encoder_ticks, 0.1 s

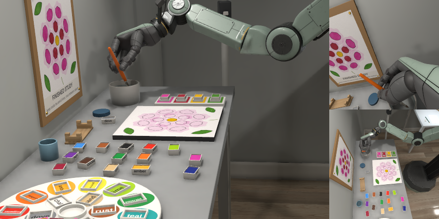R joints 14 43 68 42 -71 18, 852 9 126, 13 76 -64, 98 -21 -4, 6, tips 20 43 149, 30 66 150, 7 68 150, -14 52 68. Torso joints 532. Camera 356 1390 425, 25 -93 -29, -97 -24 -5
2204,2536,2824,2522,1244,2254,6,20,43,149,30,66,150,7,68,150,-14,52,68,532

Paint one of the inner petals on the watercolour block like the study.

2205,2576,2748,2533,1269,2225,0,23,61,143,29,55,146,7,62,147,-13,52,68,532
